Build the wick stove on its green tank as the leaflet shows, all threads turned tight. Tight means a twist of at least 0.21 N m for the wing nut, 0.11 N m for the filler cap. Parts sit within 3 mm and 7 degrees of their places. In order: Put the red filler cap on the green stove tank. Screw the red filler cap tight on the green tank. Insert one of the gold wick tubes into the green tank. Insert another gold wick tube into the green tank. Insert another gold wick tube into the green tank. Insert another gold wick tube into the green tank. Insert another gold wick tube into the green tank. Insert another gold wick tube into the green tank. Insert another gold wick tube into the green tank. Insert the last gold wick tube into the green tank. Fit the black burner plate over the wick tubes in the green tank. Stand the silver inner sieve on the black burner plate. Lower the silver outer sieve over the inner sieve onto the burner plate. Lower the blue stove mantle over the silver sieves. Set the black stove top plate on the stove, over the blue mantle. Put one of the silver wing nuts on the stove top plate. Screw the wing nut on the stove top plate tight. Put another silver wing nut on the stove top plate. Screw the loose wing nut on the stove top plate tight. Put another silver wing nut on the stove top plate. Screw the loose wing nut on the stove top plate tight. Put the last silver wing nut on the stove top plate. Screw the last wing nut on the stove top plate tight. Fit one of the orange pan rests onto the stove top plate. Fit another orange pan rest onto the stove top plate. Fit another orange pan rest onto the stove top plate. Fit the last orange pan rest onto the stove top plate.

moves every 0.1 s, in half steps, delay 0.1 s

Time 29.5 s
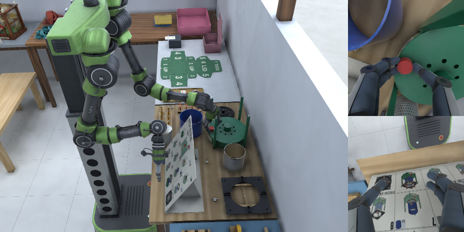C541 R471799492500600500506500600087t500447646i512552647m488552647e386748507 L544813581499600500596501527023t500520645i512479647m488480647e447751608

hold
Lm500507498
Lt500491497i500509497m500508497
Lt500490497i500510497m500509497
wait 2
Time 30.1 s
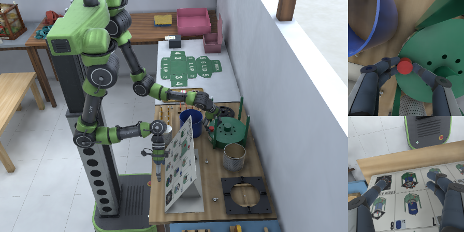C541 R471799492500600500506500600087t500447646i512552647m488552647e386748507 L544813581500600500597500524023t500519645i512479647m488480646e447751608

L498498502500492500500t500495499i500505499m500504499
L498498502500488500500t500501500i500501500m500501500
Lt500502500i500498500m500499500
L498498502500488500500t500503500i500497500m500497500
L498498502500458500500t500503500i500496500m500496500
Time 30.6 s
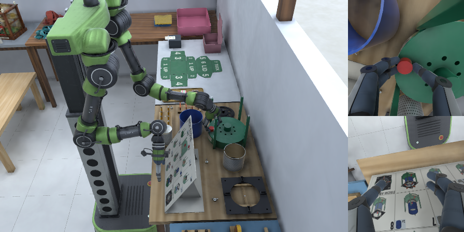C541 R471799492500600500506500600087t500447646i512552647m488552647e386748507 L544813582500600500596500529026t500521645i512478647m488478647e447751608

L498498502500422500500t500507500i500493500m500492500
L498498502500396500500t500507500m500494500
L498498502500386500500t500495500i500507499m500506500
L498498502502384500500t500495500i500506499m500506500
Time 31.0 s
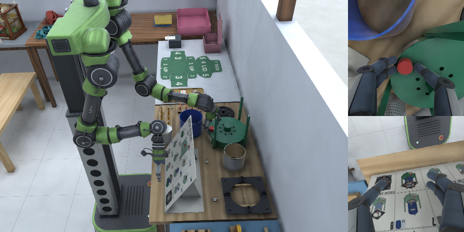C541 R471799492500600500506500600087t500447646i512552647m488552647e386748507 L544813582499600499573501568039t500528645i512472647m488472647e454748604

L498498502502390500500i500506500
L498498502502424500500t500495500i500505500m500506500
L498498502502460500500t500495500i500505500m500506500
Lt500499500i500501500m500506500
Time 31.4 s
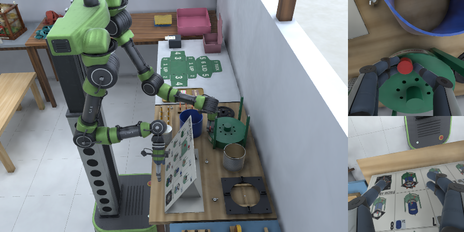C541 R472799492500600500506500600087t500447646i512552647m488552647e386748507 L544813582500600500524500597025t500521646i512479647m488479647e462744600

L498498502500498500500t500497499i500503499m500503499
Lt500493497i500506497m500506497
L498500502500508500500t500490496i500509497m500507497
L500498500500542500500t500492497i500506498m500506498
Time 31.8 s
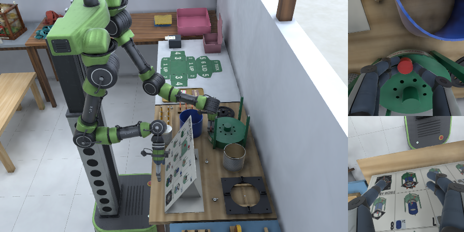C541 R471799492500600500506500600087t500447646i512552647m488552647e386748507 L544813582500600500521500598024t500521645i512480647m488480647e462744600

L500498500498580500500m500506498
L500498500498608500500i500506498
L500498500500618498500
L500498500500622498500
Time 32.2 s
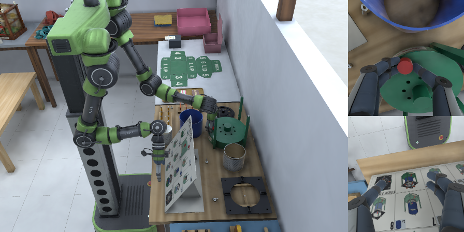C541 R471799492500600500506500600087t500447646i512552647m488552647e386748507 L544813582499600499563501577023t500520645i512480646m488480647e454748604

L500498500500614498500t500494499i500505499m500505499
L500496500500576498500t500498500i500502500m500502500
L500496502501530496500t500501500i500499500m500499500
Lt500502500i500498500m500498500
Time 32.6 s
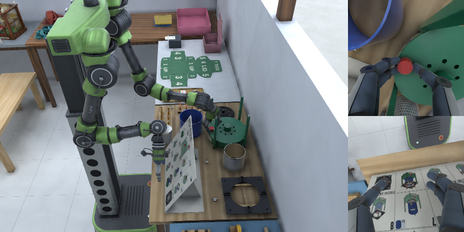C541 R471799492500600500506500600087t500447646i512552647m488552647e386748507 L544813581499600500596501529024t500521646i512479647m488479647e447751608

L498498502498490500500t500504499i500497499m500497499
L498500502498460500500t500505500i500496500m500496500
L498500502500424500500t500507500i500493500m500493500
L498500502500396500500i500495500m500494500
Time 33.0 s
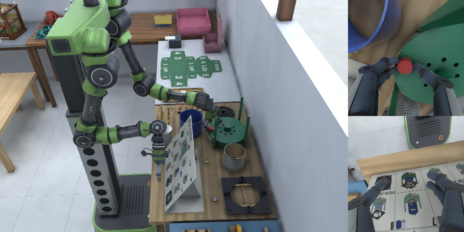C541 R471799492500600500506500600087t500447646i512552647m488552647e386748507 L544813582500600499591500541032t500525645i512475647m488476647e449750607

L498498502500386500500t500496500i500505500m500506500
L498498502502384500500t500495500i500505500m500506500
L498498502502390500500i500505500
L498496502502422500500t500495500i500505500m500506500
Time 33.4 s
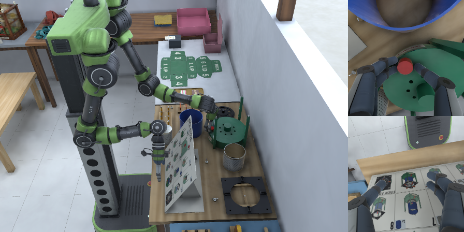C541 R472799492500600500506500600087t500447646i512552647m488552647e386748507 L544813582500600499545501589030t500524645i512476647m488478647e459745601

Lt500495500i500505500m500506500
L498498502i500505500m500506500
Lt500498499i500502499m500503498
Lt500494497i500505498m500506497
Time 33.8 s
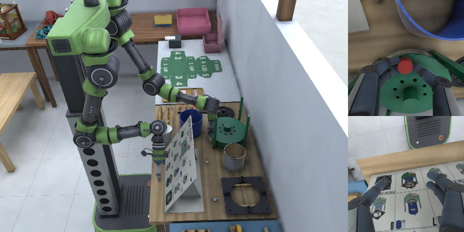C541 R472799492500600500506500600087t500447646i512552647m488552647e386748507 L544813582500600500521500598025t500521646i512479647m488480648e462744600

L498500502500506500500t500490496i500508497m500509496
L500498500500540500500
L500498500500580500500t500490497i500508497m500509497
L500498500500610500500
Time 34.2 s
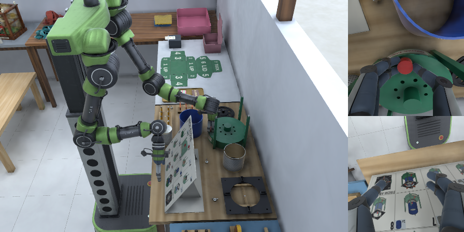C541 R472799492500600500506500600087t500447646i512552647m488552647e386748507 L544813582499600500534500594023t500520645i512480646m488481646e459745601

L498498500500620498500
L498498500498622498500
L500498500498614498500
L500496500500580498500
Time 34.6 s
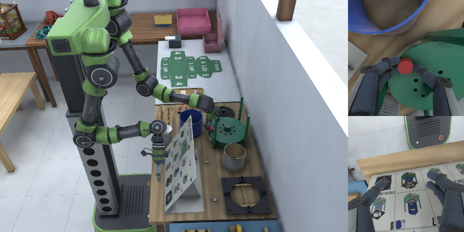C541 R471799492500600500506500600087t500447646i512552647m488552647e386748507 L544813581499600500587501549023t500520645i512480646m488481646e449750607

L500496502500542498500
L500496502500514498500
hold
hold
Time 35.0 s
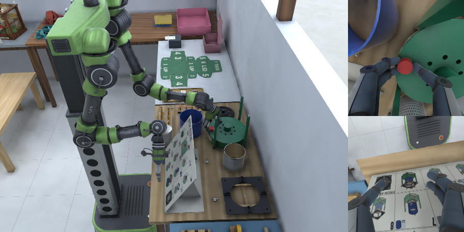C541 R471799492500600500506500600087t500447646i512552647m488552647e386748507 L544813581500600500597500524023t500520645i512480646m488481646e447751608

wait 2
L498496500500494500500t500495499i500504499m500505499
L498496500500490500500t500499500i500501500m500501500
L498498502500490500500t500501500i500498500m500499500
L498498502500488500500t500503500i500497500m500497500
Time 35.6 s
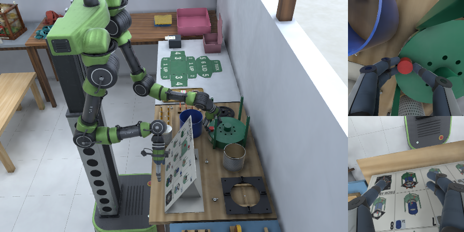C541 R471799492500600500506500600087t500447646i512552647m488552647e386748507 L544813581500600500596500528025t500521645i512479647m488480647e447751608

L498498502500458500500t500504500i500496500m500496500
L498498502500424500500t500508500i500493500m500492500
L498500502500396500500i500495500
L498500502500386500500t500495500i500505500m500506499
